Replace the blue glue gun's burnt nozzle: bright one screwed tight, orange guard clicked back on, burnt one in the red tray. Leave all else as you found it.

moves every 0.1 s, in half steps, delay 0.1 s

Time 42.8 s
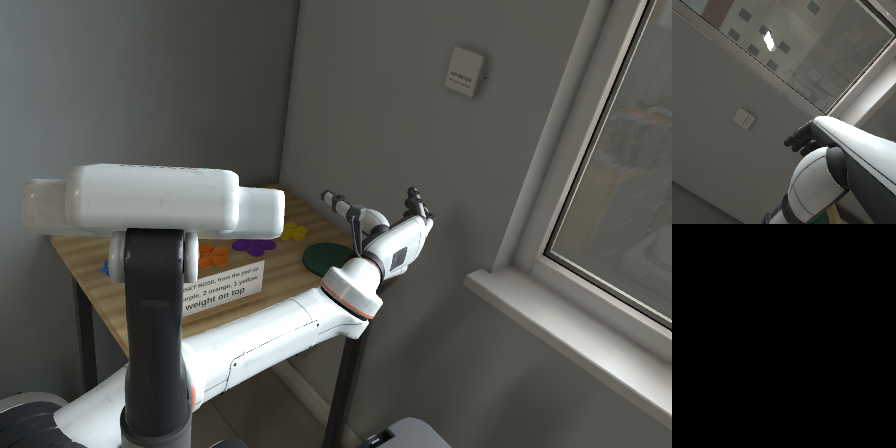C531 R533619471471501596596500529136t521485675i530648677m506649678r482650673l460647646e449623325

hold
Ri499500500m500498500
Ri497500500m500473498r500485502l500497502
Ri494500500m501437479r501441491l502469509
Ri493500499m502423446r502416458l509424494
Rm503445439r503430424l510414454
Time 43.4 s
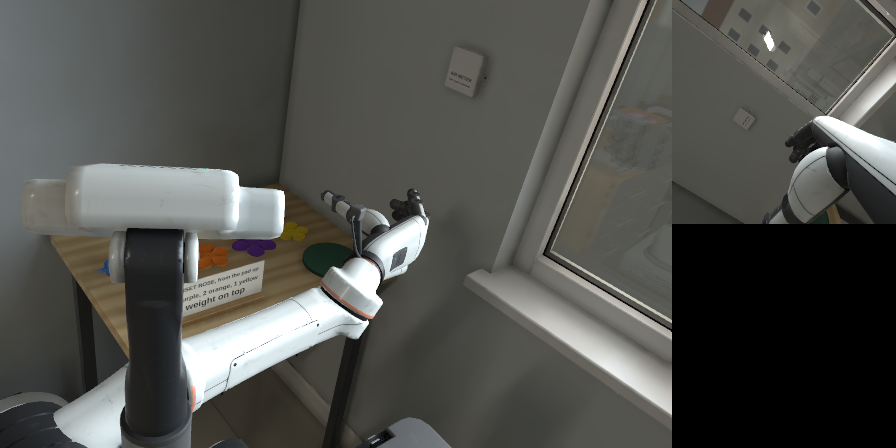C531 R533619471471501596596500529127t521485675i527648677m506617674r482626674l461638650e449623325

Rm502477457r502468435l506445436
Rm501495484r501494470l501486452
Rm500498491r501500496l500501478
Rm500500493r501500497l501500494
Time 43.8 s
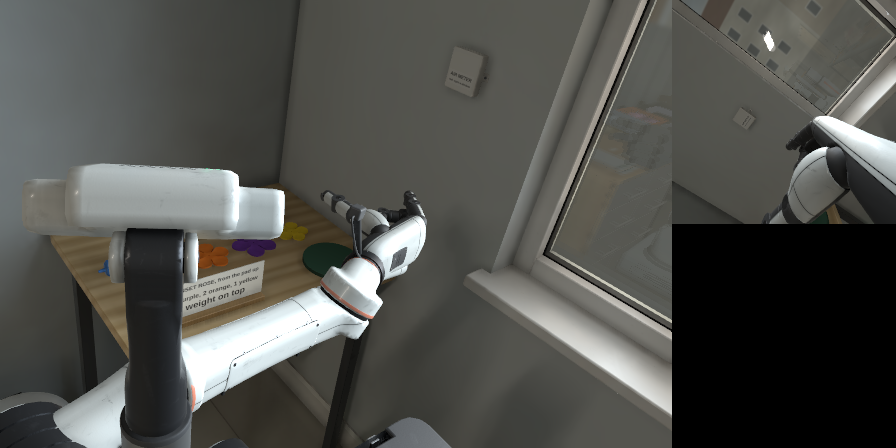C531 R533619471471501596596500529097t521484675i522643678m509562612r485556598l469554591e449623325

R500496502r501500497l501500497
R500486502r500500497l501501498e500486500
R500472500r500500498e500470500
R500460500l500501498e498460500
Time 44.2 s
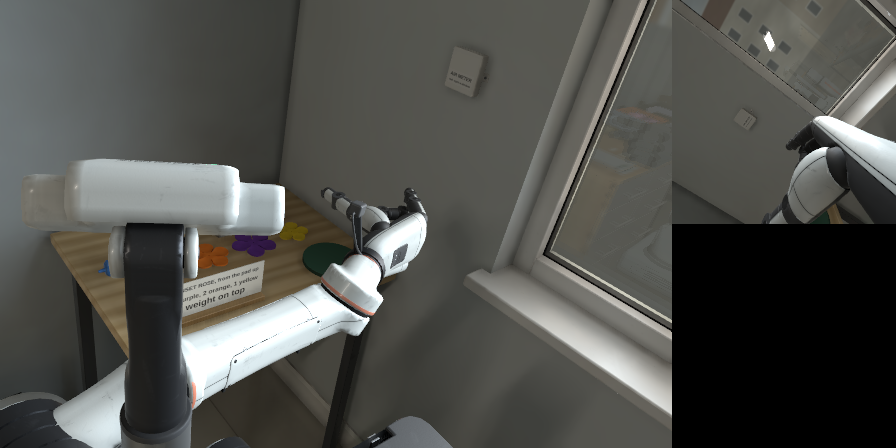C531 R533616471471500596596500529097t521484675i522643678m509562605r486556596l470555586e449622325

R500452500r500501498e500458500
R500448502e500458500
R500454502e500458500
R500458500e500460500
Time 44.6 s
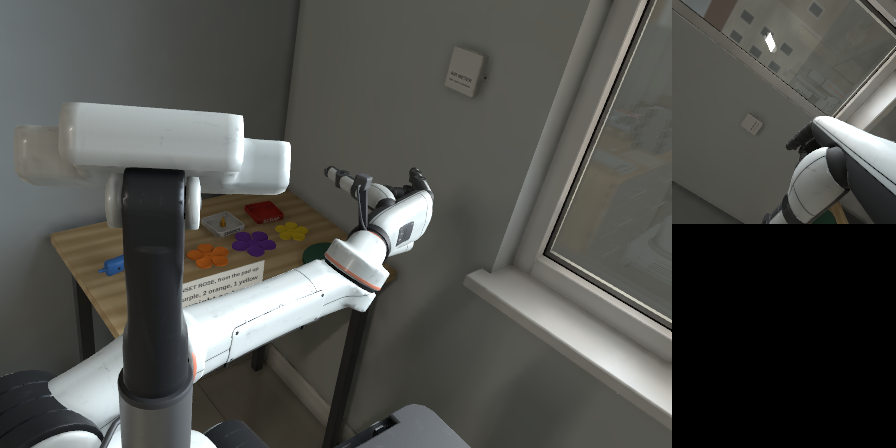C531 R533606471471501596596500529097t521484675i522643678m509562605r486557594l470556585e449613325

R502458500e500460502
R500462500e500460502
R500462502e500458500
R500458502e500458500
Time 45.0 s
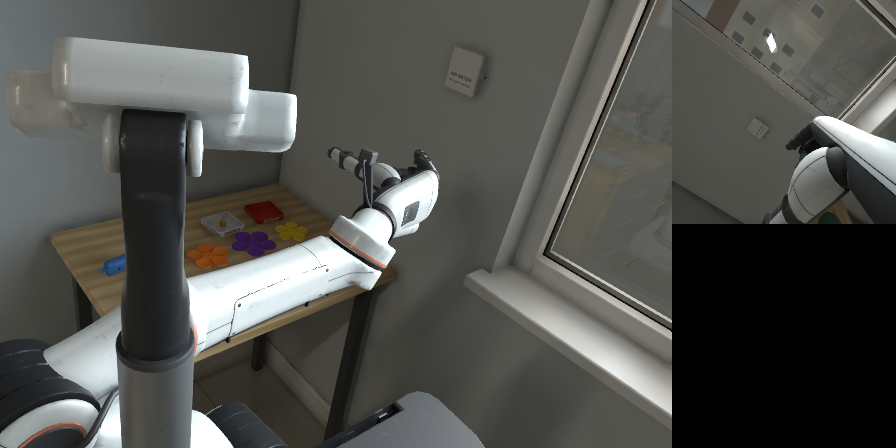C531 R533598471471501596596500529097t521484675i522643678m509562605r486557594l470556585e449604325

R500458502e500458500
R500460500e500458500
R500462500e500458500
R500468502e500458500
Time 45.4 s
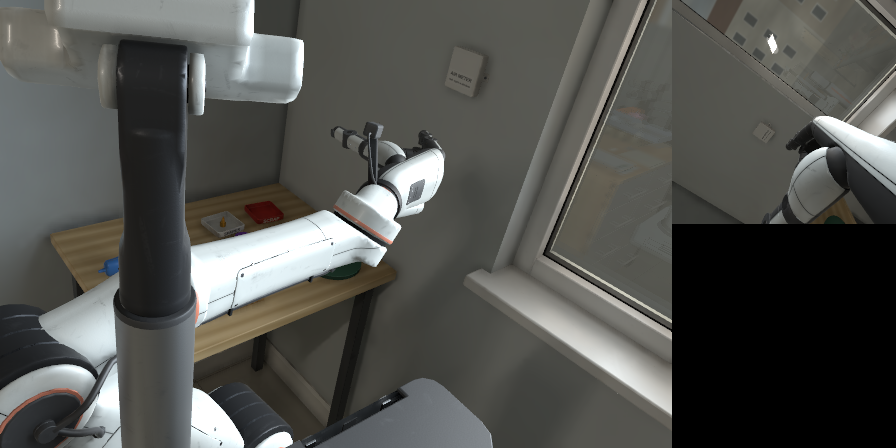C531 R533588471471501596596500529097t521484675i522643678m509562605r486557594l470556585e449595325

R500482502e500470500
hold
hold
hold
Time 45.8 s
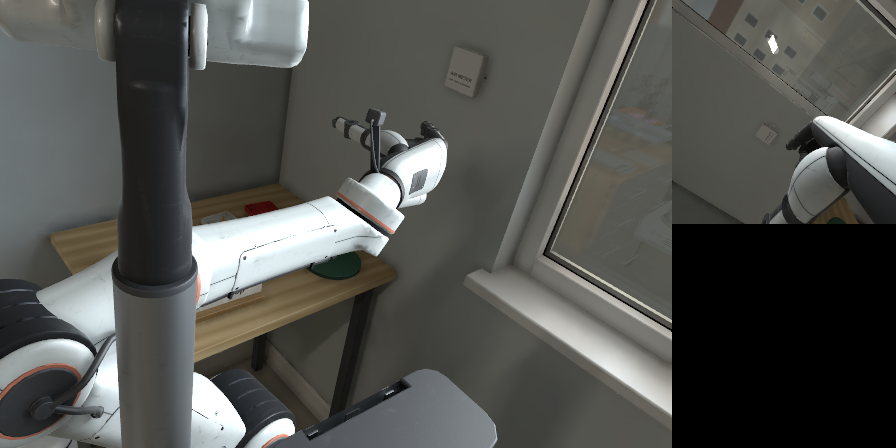C531 R533584471471501596596500529097t521484675i522643678m509562605r486557594l470556585e449588325

hold
hold
B501498501
B503491506
B507480513
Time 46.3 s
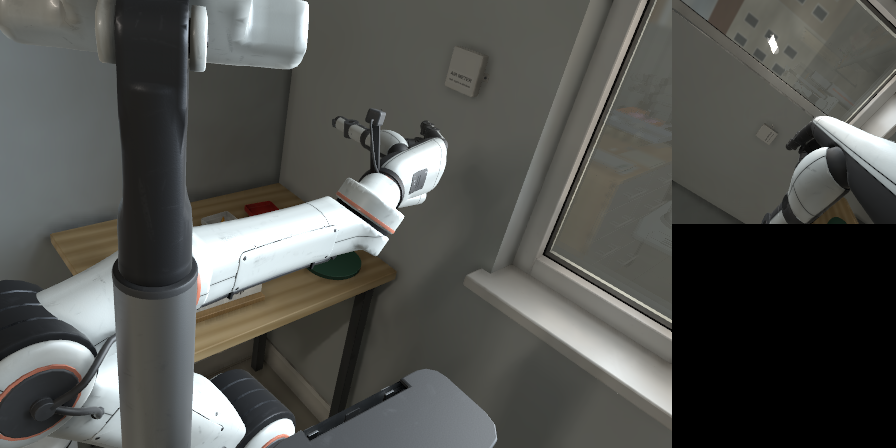C531 R533584471471501596596500529097t521484675i522643678m509562605r486557594l470556585e449589326

B511469520
B515459527
R501500504 B518451533
B520445536
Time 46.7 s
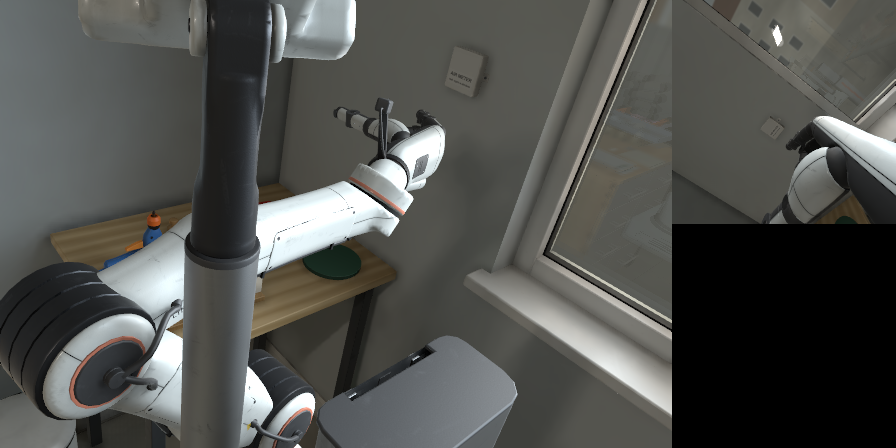C531 R534584487465501593593500535097t521484675i522643678m509562605r486557594l470556585e458589334

B522442538
B523440540
B523441540
B521445537
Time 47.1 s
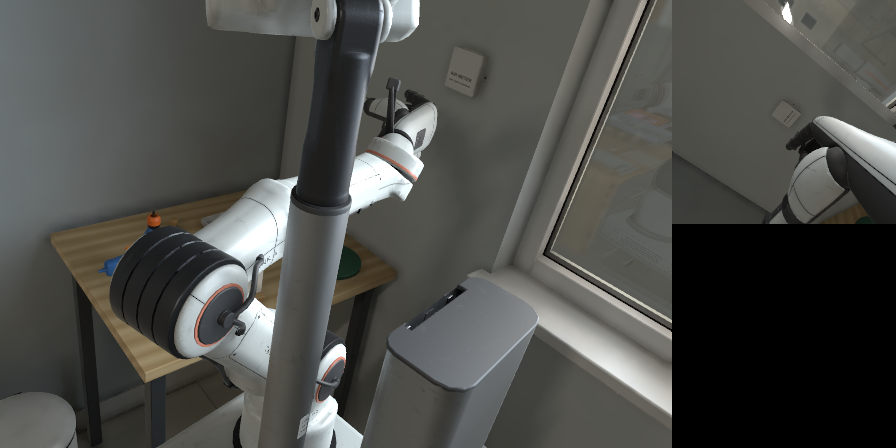C531 R532584514454501589589500546097t521484675i522643678m509562605r486557594l470556585e475589353

R498498500 B518450534
B515459528
B512468522
B508478515
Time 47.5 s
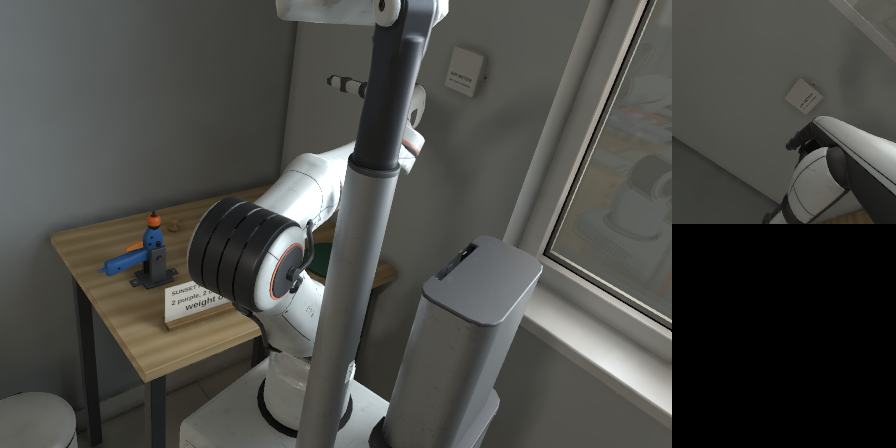C531 R528584536445501584584501555097t521484675i522643678m509562605r486557594l470556585e487589370

B503489507
hold
hold
hold
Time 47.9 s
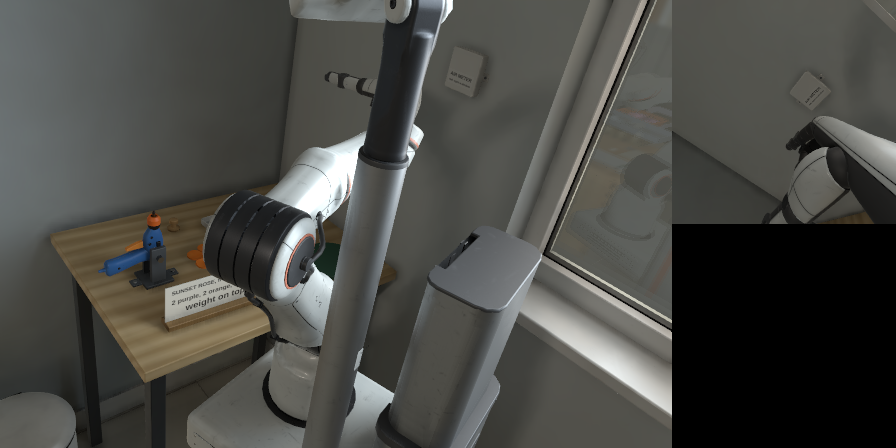C531 R527584540444501583583500556097t521484675i522643678m509562605r486557594l470556585e490589376

hold
R488508508496492501500t500501500i500501500
R477518514491484503500t500506501i500495500
R470526519487478504500t500511501i500490500
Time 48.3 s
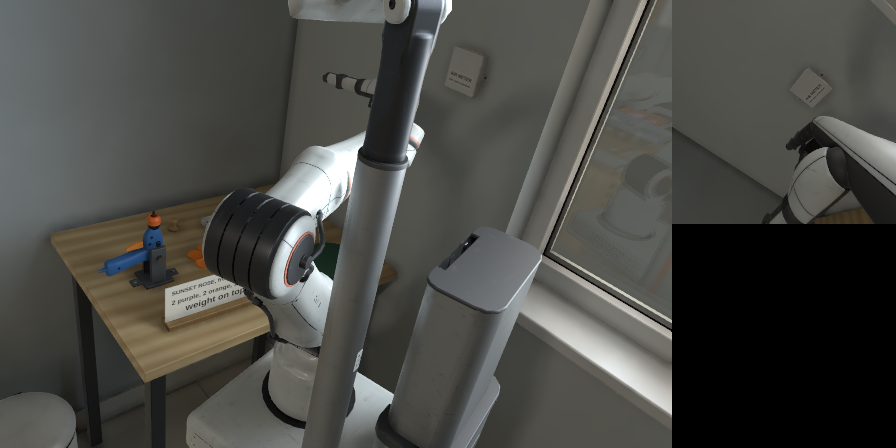C531 R525586540440502580580502559096t522485675i522643678m509562605r486557594l470556585e490588376

R464530520484472507500t500515501i500488500
R462534520480470511500t500513501i500489500
R462532518480472511500t499512500i499488500
R465530516478474510500t499512500i499489500
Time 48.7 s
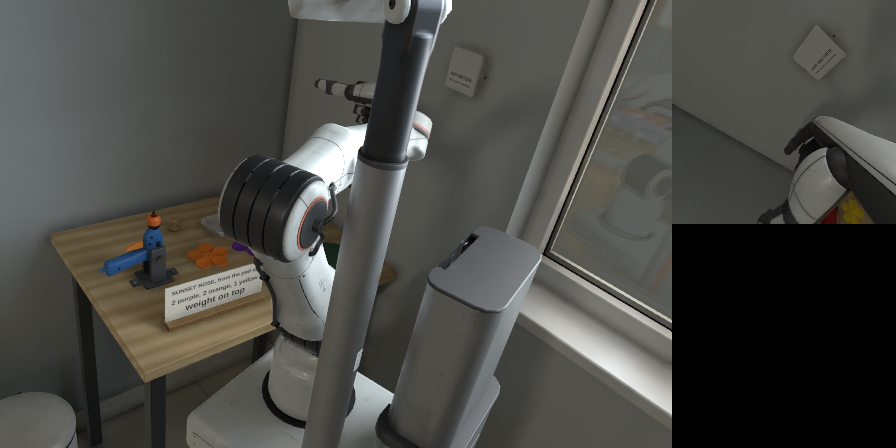C531 R516593544425507566566515573072t522502677i522628678m509562605r486557594l470556585e493581384

R465530514478474512500t500511500i500489500
R465530512476474512500t500511500i500489495
R466530510474476512500t501509499i500489489
R466530508472476511500t500509495i501488481
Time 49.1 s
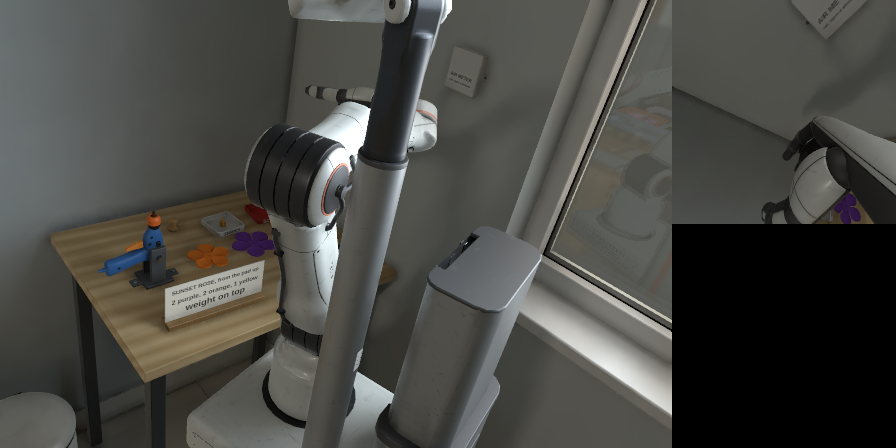C531 R508599546414509550550534580050t521516677i521612675m509562605r486557594l470556585e498575394

R466530506472476509500t500509489i502490483
R467530504472478509500t501509483i501496491
R465530504470480507500t501505489i501498497
R463530502469480505500t501505489
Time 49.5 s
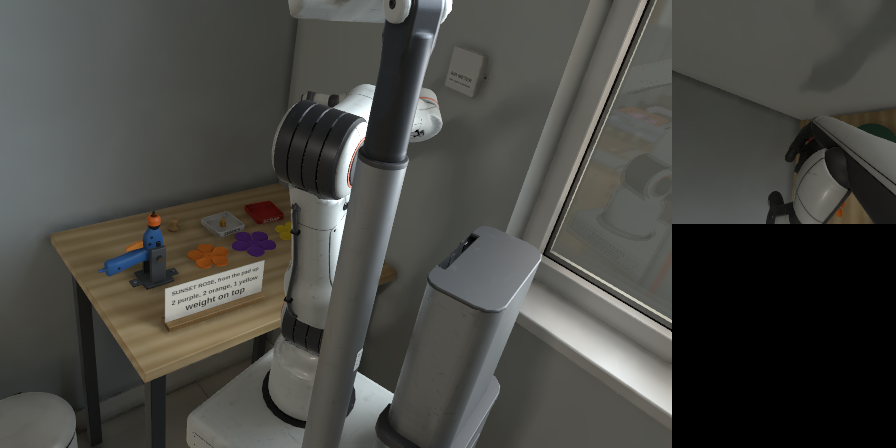C531 R500607546406511533533555577032t523528663i523601657m509562605r486557594l470556585e504570404

R462530499469480503500t499503499
R460532499469482501500t500511497i501491497m500500497r500500497l501500497
R460532497468482498500t501502497i499500500m501500500r499500500l501500500
R458532495468482495500t501504498i500496499m500500499r500500499l500500499
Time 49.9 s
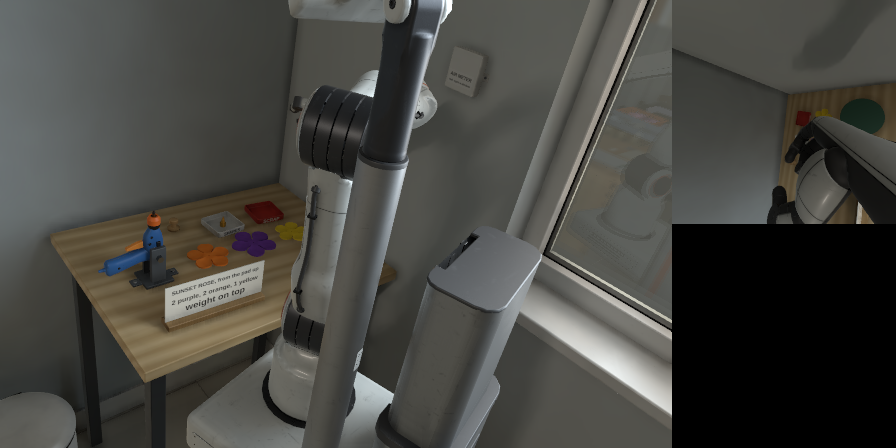C531 R491614545402514517522573565021t522536658i524595655m509562604r486557592l470556583e510568413

R456532494469484491500t501496498i499505501m500500502r500500502l500500502
R455534492469486489500t500498499
R455534490470486487500
R453532490471486483500
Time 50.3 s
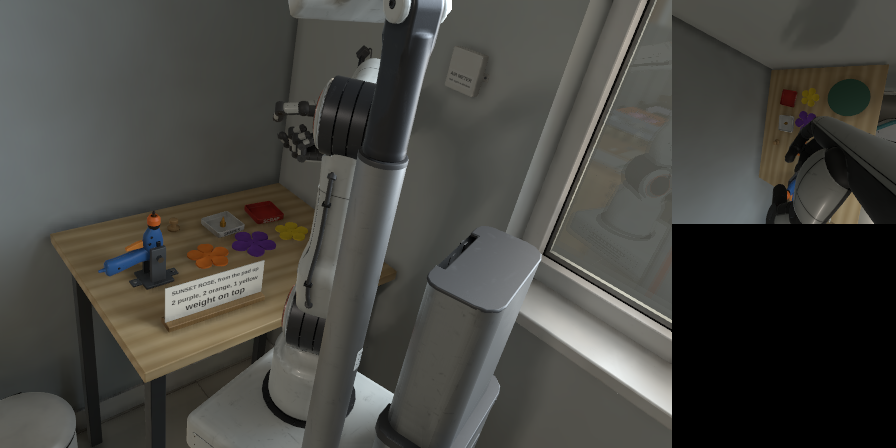C531 R481622543403523501521585548026t523534655i524599656m509562605r486557594l470556585e514566421

R451532487471486479500
R452534486474488477500
R452534486478490476500
R450532485480490472500
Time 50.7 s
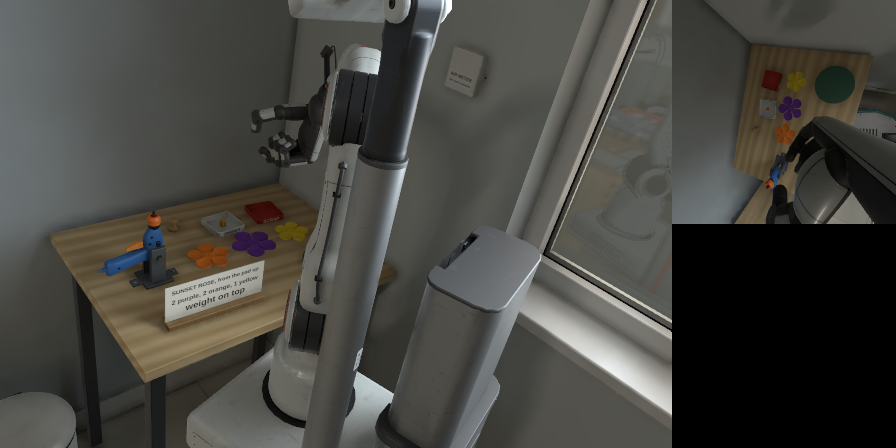C531 R471630539408537486531590531026t523534654i523600656m509562605r486557594l470556585e516566430

R450530485481492470500
R448530483483494469500
R449532481487494469500
R449532481489494468500
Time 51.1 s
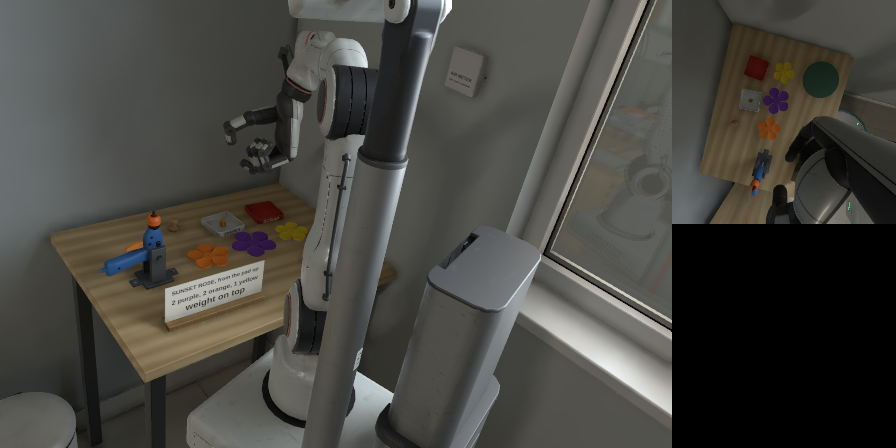C531 R462638536418552476548585521026t523534654i523600656m509562605r486557594l470556585e515566437

R449530481492496466500
R449530481494498464500
R449532479498498465500
R449532479500498465500
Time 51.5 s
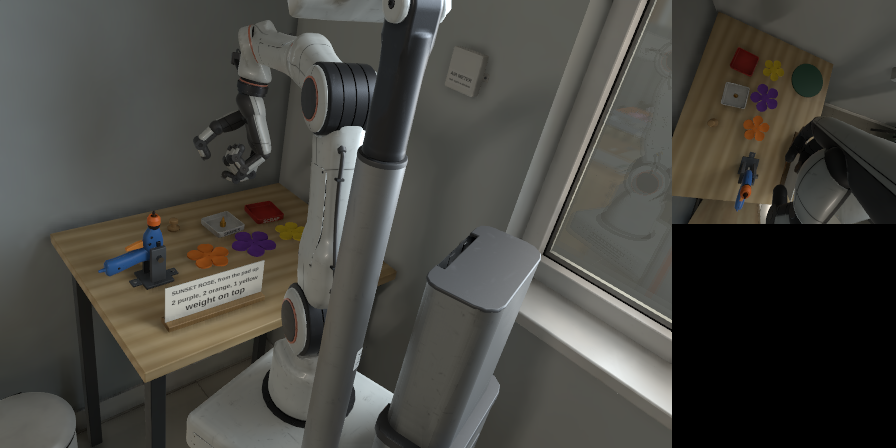C531 R450647531438572470571568517026t523534654i523600656m509562605r486557594l470556585e510567445

R449530477504498466500
R451530477506498467500
R451530477510500467500
R451532477512500468500
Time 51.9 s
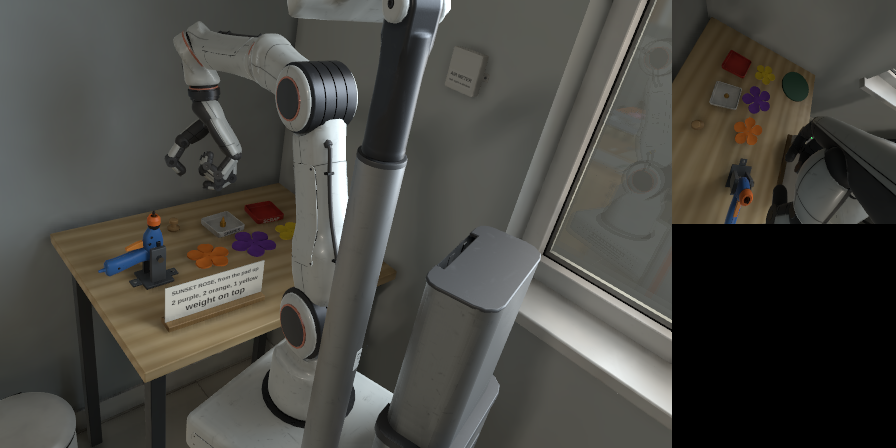C531 R440655527460587472586546520026t523534654i523600656m509562605r486557594l470556585e501570450

R453530476514498468500
R455530476517498471500
R457528476521498473500
R459526477523498475500
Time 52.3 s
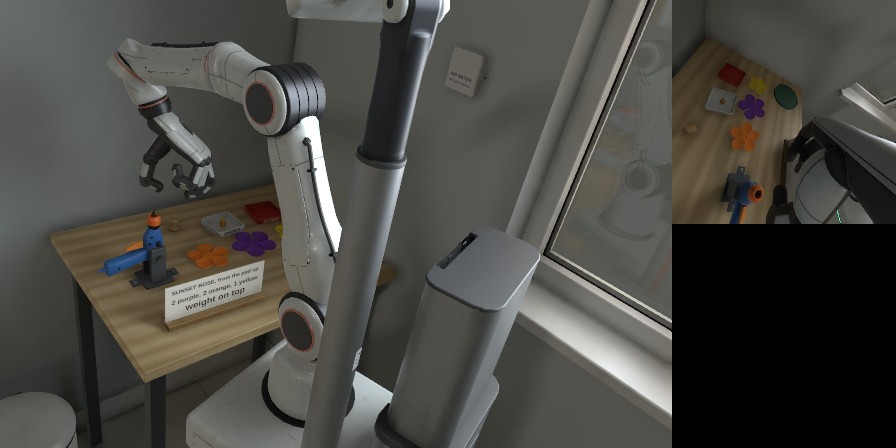C531 R430662522483597484595521525026t523534654i523600656m509562605r486557594l470556585e490573453

R461524479522498477500
R472520485517498483500
R482514489512498490500
R493506493507500497500
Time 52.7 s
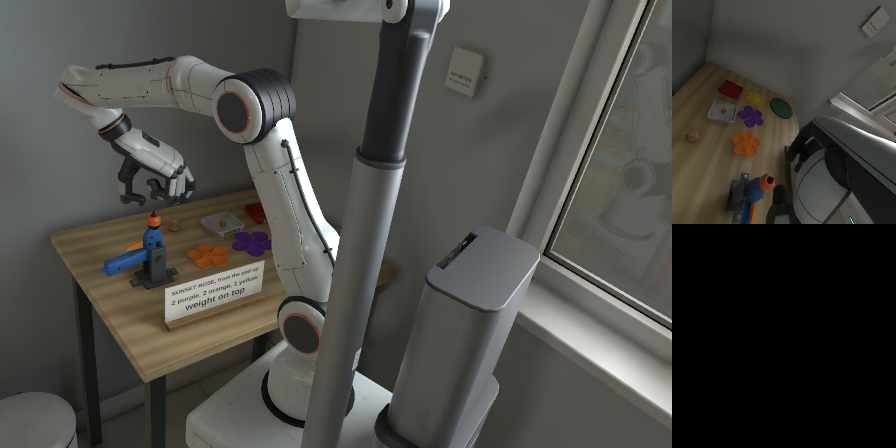C531 R423667519499600498596501528026t523534654i523600656m509562605r486557594l470556585e479578453

hold
hold
R502498500498500500500
hold
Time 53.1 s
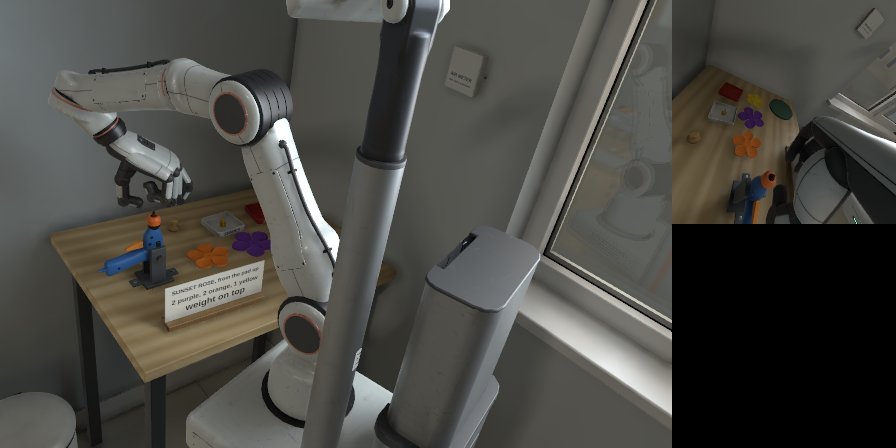C531 R423668519500600500596500528026t523534654i523600656m509562605r486557594l470556585e478578452

hold
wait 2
R504498499
R506498499
hold
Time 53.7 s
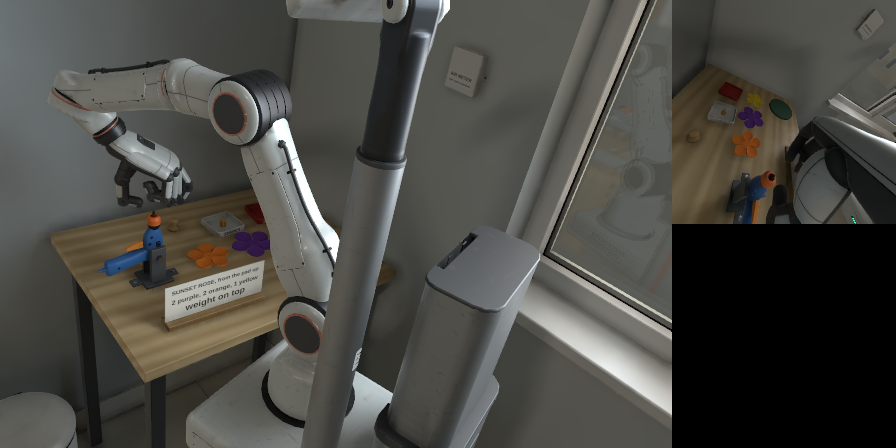C531 R423668519500600500596500528026t523534654i523600656m509562605r486557594l470556585e478578452

hold
hold
R502512502t500503500
R499526506t501505499i501497499m500500498r500500498l500500499
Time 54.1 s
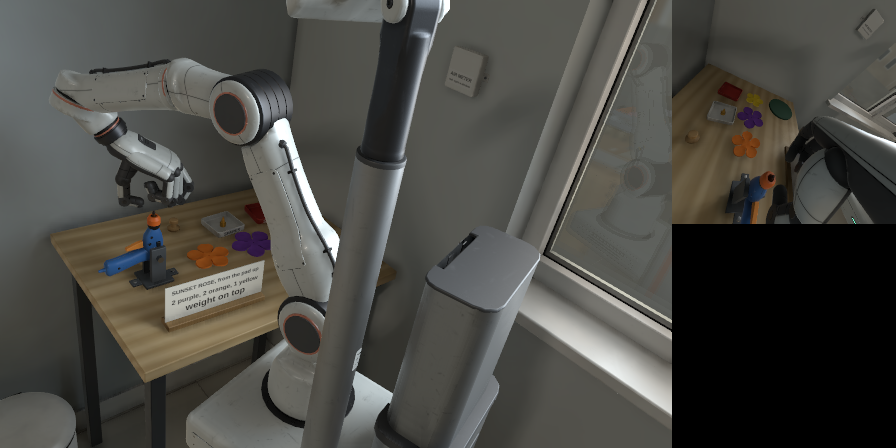C531 R423668519500600500596500528026t523534654i523600656m509562605r486557594l470556585e478578452

R499538506t500501500i500498500m500501500r499500500l501500500
R501542506t500502500m500500499l500500499
R504538503t500505499i500495499m500500497r500501497l501500497
R502528500t500499501i500499501m500500501r501500500l500499500
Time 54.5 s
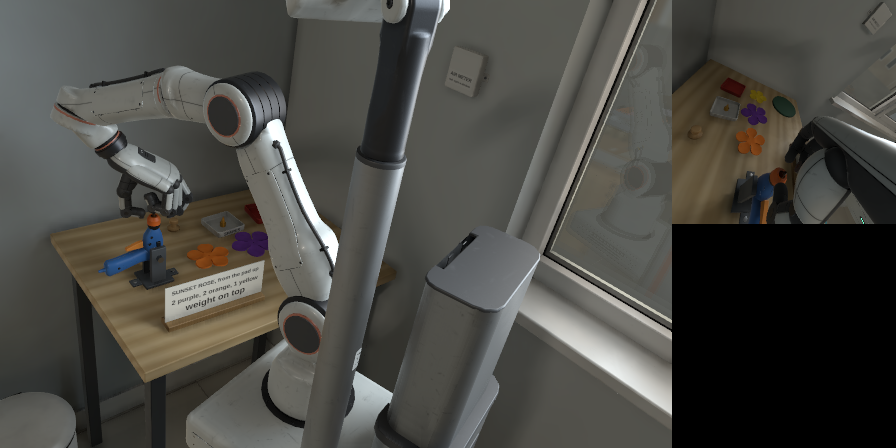C531 R423677520500600500596500527022t524537654i524598656m509562604r485557593l470556584e475580454

R502512500t500497501m500500502r500500501l500500501
Rl500500502
Ri500501500
hold
R502498498
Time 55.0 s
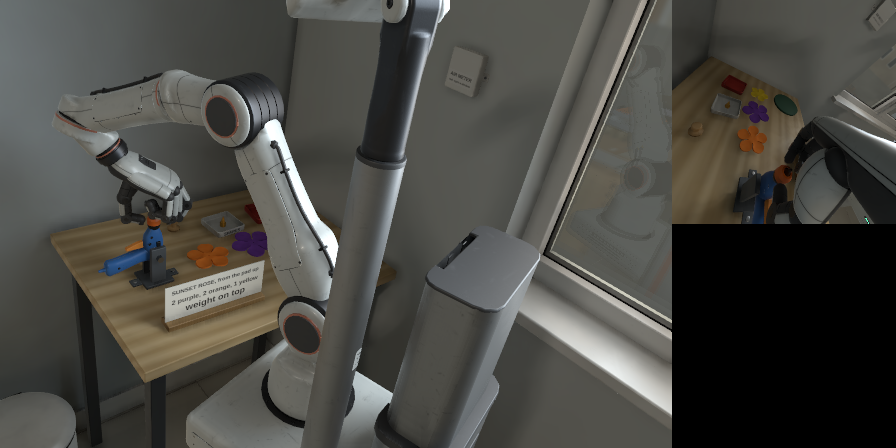C531 R423680520500600500596500528023t524535655i524598657m509562606r486557594l469556585e474581455

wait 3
R500502500500500502500t501507500i501495500
R498506500
Ri500495500
Ri500495500
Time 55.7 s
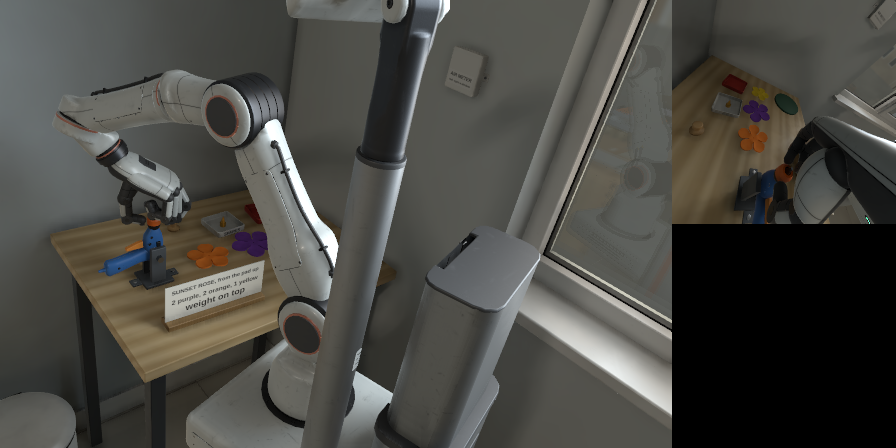C531 R422681520499600500596501528017t524540655i525594657m509562606r486557594l469556585e474581455

R502498498i500495500
Rt499496500i500495500
Ri500498500
Rt501508497i502491496m500500498r500500498l501500498
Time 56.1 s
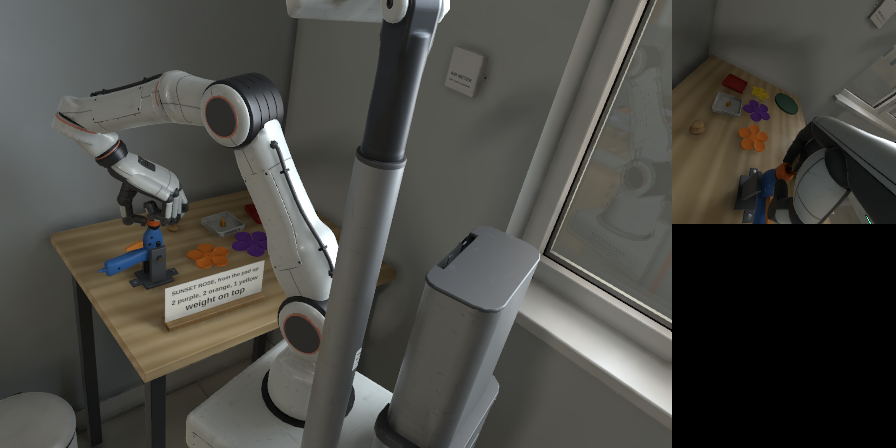C531 R422681520499600500596501528013t525542655i525590657m509562605r486557594l469556585e474581455

Rt502520492i503482491m500499495r500500496l501501496
Rt503527488i505476486r500500496
Rm500500495r500500496l501501496
Rt503525489i505476487m500500495r500500496l501501497
